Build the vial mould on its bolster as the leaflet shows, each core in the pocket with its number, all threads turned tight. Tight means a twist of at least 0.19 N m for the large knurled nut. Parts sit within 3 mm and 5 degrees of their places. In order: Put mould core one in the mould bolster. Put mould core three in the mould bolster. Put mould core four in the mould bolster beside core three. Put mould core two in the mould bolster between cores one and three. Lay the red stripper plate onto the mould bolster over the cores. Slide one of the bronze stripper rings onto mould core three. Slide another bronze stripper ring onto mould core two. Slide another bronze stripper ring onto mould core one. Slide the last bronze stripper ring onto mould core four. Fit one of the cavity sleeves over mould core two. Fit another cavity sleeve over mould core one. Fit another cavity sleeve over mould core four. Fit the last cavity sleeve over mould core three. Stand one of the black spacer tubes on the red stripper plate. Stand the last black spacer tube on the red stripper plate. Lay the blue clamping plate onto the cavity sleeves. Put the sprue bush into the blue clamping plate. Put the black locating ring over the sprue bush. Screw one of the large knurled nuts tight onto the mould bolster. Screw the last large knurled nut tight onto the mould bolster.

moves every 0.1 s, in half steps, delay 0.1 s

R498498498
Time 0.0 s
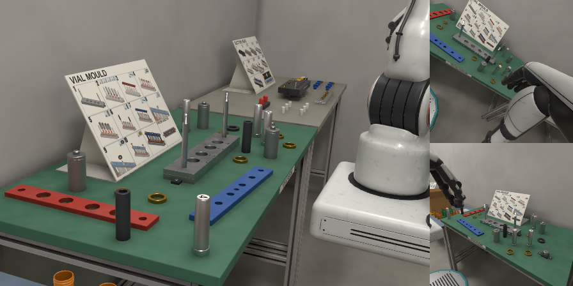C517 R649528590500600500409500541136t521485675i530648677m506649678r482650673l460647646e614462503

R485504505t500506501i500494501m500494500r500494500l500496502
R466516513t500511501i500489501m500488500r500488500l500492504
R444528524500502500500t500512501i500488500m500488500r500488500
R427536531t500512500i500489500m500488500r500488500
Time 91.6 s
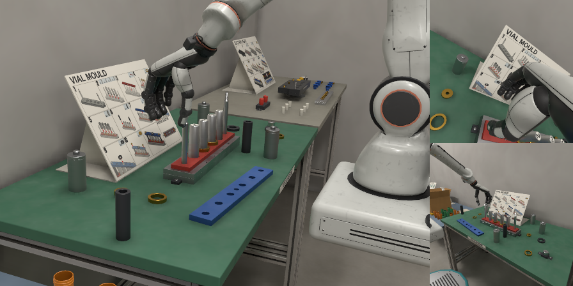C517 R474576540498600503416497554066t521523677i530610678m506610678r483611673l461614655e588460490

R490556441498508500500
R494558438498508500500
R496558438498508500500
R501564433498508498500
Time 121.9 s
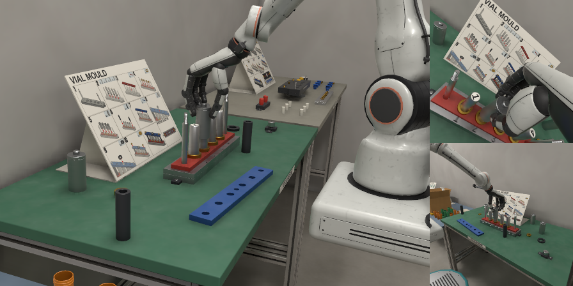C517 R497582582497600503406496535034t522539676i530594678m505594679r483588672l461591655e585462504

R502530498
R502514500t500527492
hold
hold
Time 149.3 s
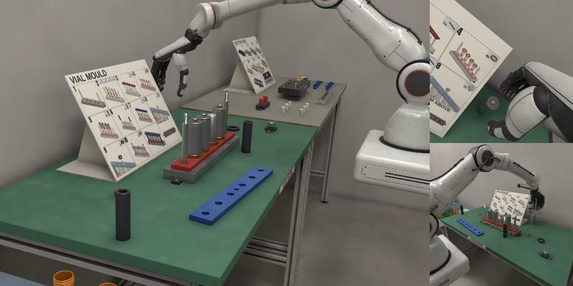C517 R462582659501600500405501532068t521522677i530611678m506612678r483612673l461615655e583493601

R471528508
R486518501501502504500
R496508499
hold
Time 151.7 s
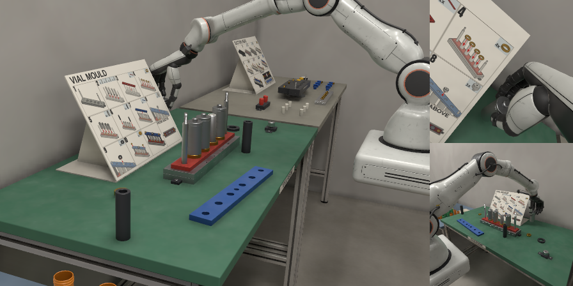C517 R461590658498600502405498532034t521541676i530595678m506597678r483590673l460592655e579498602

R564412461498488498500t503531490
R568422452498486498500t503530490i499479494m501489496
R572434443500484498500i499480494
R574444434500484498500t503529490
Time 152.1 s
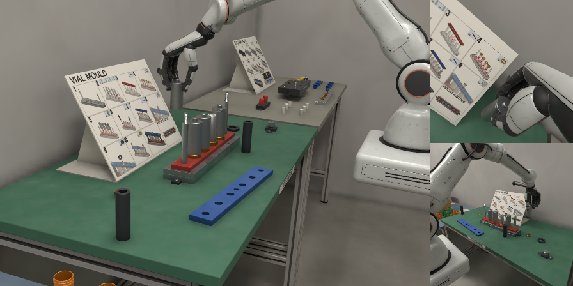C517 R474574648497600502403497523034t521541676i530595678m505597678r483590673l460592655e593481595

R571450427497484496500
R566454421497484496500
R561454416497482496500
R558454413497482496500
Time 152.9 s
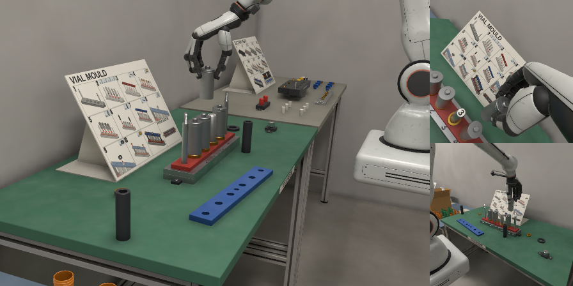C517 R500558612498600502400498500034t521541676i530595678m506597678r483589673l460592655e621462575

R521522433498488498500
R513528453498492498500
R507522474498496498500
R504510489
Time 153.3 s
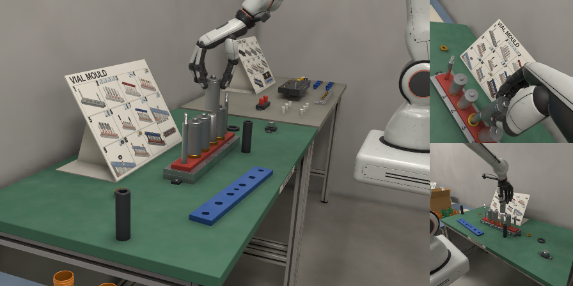C517 R503563599498600501400498492034t521541676i530595678m506597678r483589673l460592655e626461571

R504500497
hold
hold
R504502501498498502500
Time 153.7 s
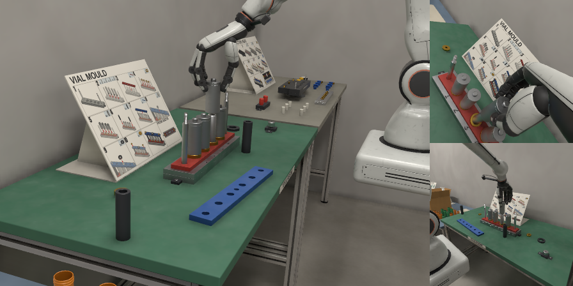C517 R504564599499600501400499492034t521541676i530595678m506597678r483589673l460592655e626461571

R504510501497498505500
R504526501
R504538499
R504548499
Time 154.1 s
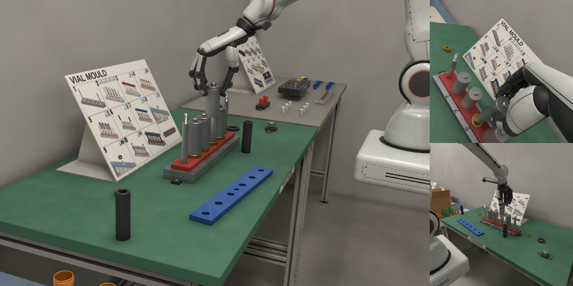C517 R504569599497600499400497491034t521541676i530595678m506597678r483589673l460592655e625461572

R502550500
R502554502
R502550500
R504542499
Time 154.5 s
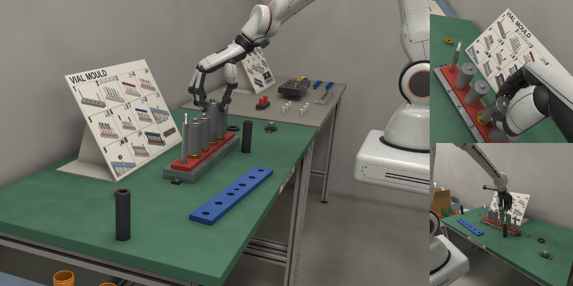C517 R503581599497600499400497491034t521541676i530595678m506597678r483589673l460592655e620463574

R504530499
R502512502
hold
hold
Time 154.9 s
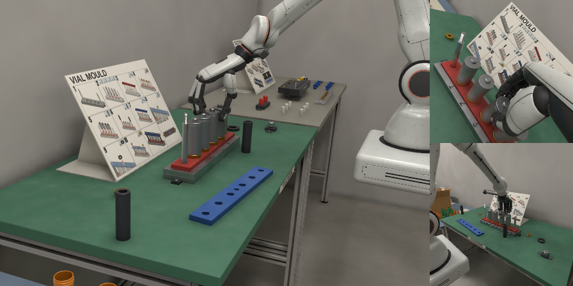C517 R504587599497600499400497491034t521540676i530595678m506597678r483589673l460592655e616464576

R504500499t502522494i499484496m500491498
Rt501508498i500495499m500497499
Rt500499500i500501500m500501500r500501500l500501500
R502500500t500499500i500501500r500502500l500502500
Rt500498500i500501500m500502500r500503500l500503500
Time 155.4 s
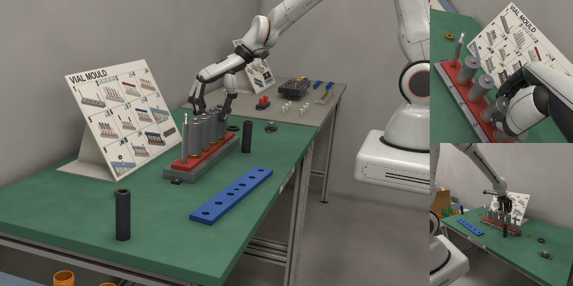C517 R504587599497600500400497491037t521539676i530596679m505598678r483590673l460593655e616464576

Rt500498500i500502500m500502500r500503500l500503500
Rt500494500i500505500m500505500r500507500l500507500
Rt500490500i500508499m500508499r500513500l500514500
Rm500505500
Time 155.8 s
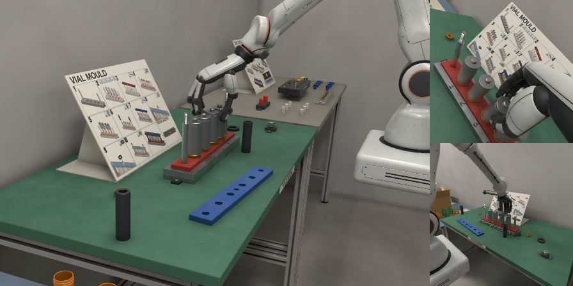C517 R504587599497600499400497491046t521534676i530601679m505602678r483597673l460599655e616464576

Rm500501500
Rr500502500
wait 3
R502494500
R502474500
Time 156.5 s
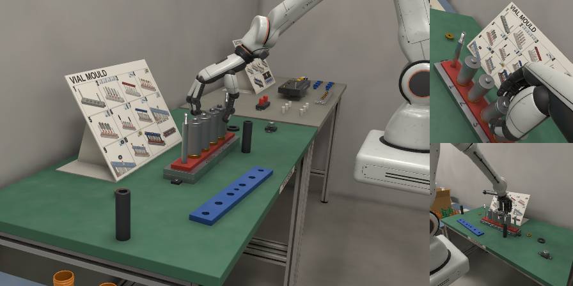C517 R504587599497600499400497491057t521527676i530605678m505605678r482606673l460609655e616464576

R501452494
R492436471
R485436444
R476448421
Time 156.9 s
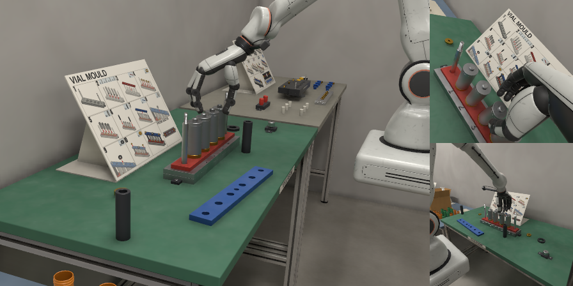C517 R503579596497600499400496491057t521527676i530605678m505605678r482606673l460609655e620463573

R472462410
R470470404500500500500
R472470404
R472468402
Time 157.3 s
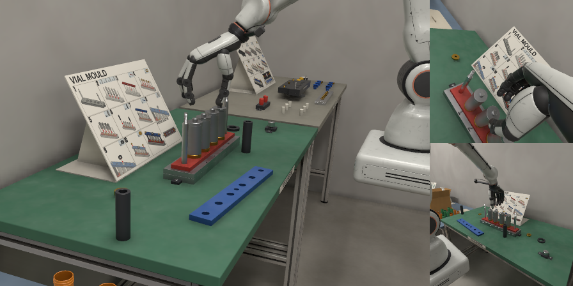C517 R497570577497600500400497491057t521527676i530605678m505605678r482606673l460609655e622462568

R472472402
R470486402500500500500
R470502402
R470512402498500500500
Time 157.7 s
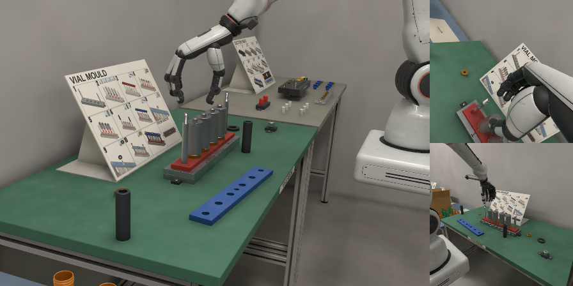C517 R490565556498600501400498491057t521527676i530605678m505605678r482606673l460609655e620462564

R472516400
R472518402
R472518402
R472518404498500500500
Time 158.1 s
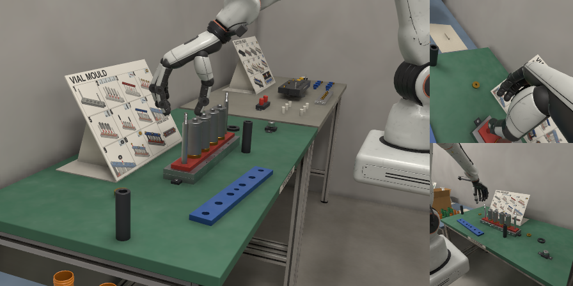C517 R483569534498600501400498492057t521527676i530605678m505605678r482606673l460609655e611465559

R472518404
R470518404
R470518404
R470518404
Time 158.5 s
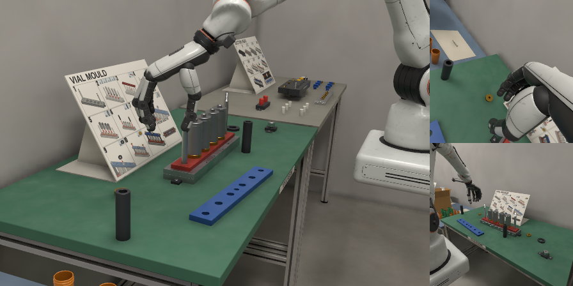C517 R476573512499600500400499492057t521527676i530605678m505605678r482606673l460609655e601471551

R472518404
R472518402
R470518404500500502500
R470518404
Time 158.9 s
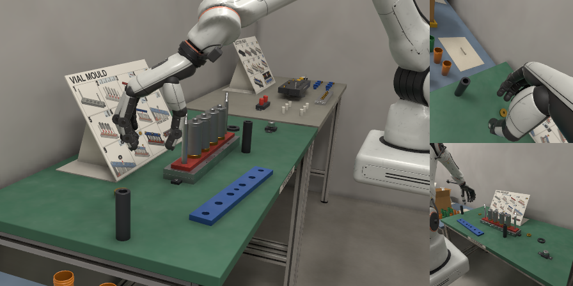C517 R470577491499600500400499492057t521527676i530605678m505605678r482606673l460609655e591480540

R474518409
R476520421
R481524435
R487524458
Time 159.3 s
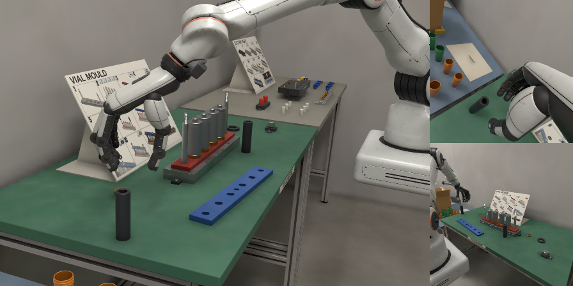C517 R463582471500600501400500492057t521527676i530605678m505605678r482606673l460609655e583493529

R493520477
R498510492
hold
hold
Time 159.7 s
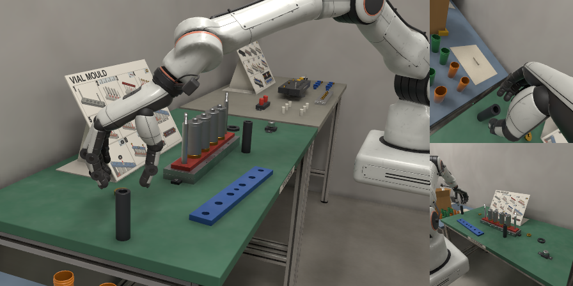C517 R461587464499600501400499492057t521527676i530605678m505605678r482606673l460609655e580499525

hold
hold
hold
R503496504
hold
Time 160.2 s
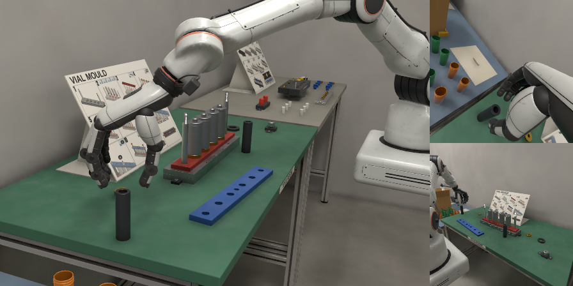C517 R461587464499600500400499492057t521527676i530605678m505605678r482606673l460609655e580499525

hold
hold
R502512502500500498500t500502500i500498500m500497500r500497500l501497500
R502526502t500508500i500493500m500492500r500491500l501491500
R502538502t500511500i500489500m500488500r500488500l500488500
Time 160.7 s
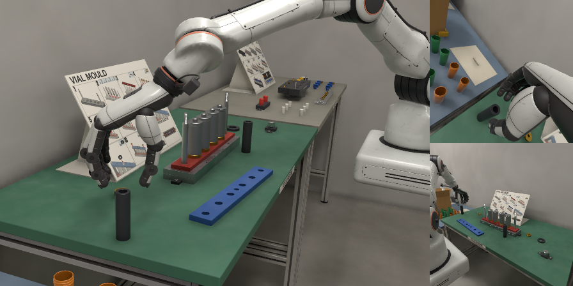C517 R461588464499600500400499492056t521528676i530605678m505604678r482605673l461608655e580499525

R502536502498500500500t500510500i500489500m500488500r500488500l500488500
R502532502t500509500i500489500m500488500r500487500l500488500
R502520502t500508500i500489500m500495500r500494500l500495500
Rt500508501i500496500m501500500r500495500l500495500
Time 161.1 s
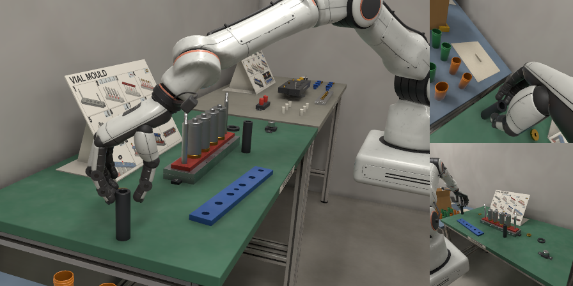C517 R461596464500600500400500492028t521540676i530591678m505589678r482589673l461592655e578502525

R504500501t500503499i499498499m501498499r500496500l500496500
Rt502516494i499491496m501492497
Rt503529488i499482493m500488495
Rt504534486i499481493m500488495
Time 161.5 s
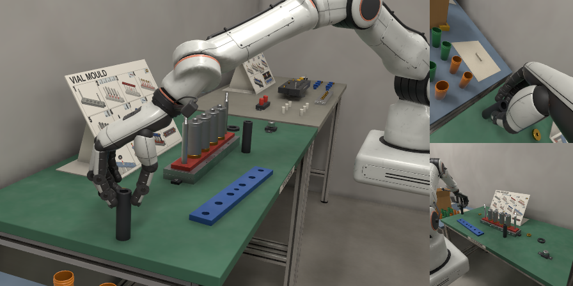C517 R461597464500600499400500492021t521545676i530587678m506587678r482583673l461586655e578502525

Ri499480493m500487495r500499500l500498500
Rt503531488
Rm502486495
Rt501530489
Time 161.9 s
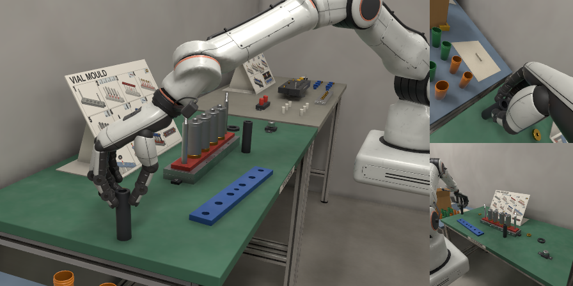C517 R461597464499600500400499492017t523548675i531586677m504587678r482582673l461584655e578502525

R502494502
R504478509
R508458521500498500500
R515444544500496500500
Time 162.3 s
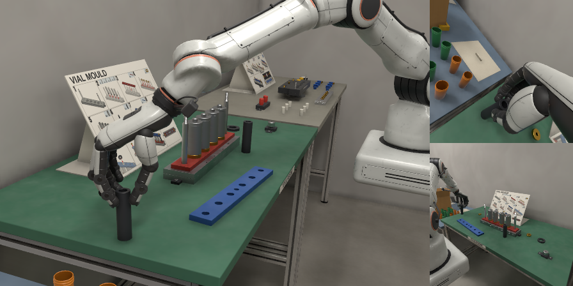C517 R461596465500600500400500492017t523548675i531586677m505588679r482582673l461584655e579501525

R521440565500494500500
R525442583500494500500
R528444588500494498500
R528448590500492498500
